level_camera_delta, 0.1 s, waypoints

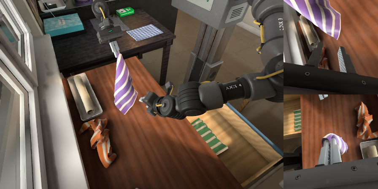R -122 452 645, 32 76 -56, -86 0 -51, 2. L 11 563 436, -45 65 61, 69 69 -23, 35. Camera 1606, -1 76 65, 100 1 0

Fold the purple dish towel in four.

R496484500504500502498 L510520495514482477500
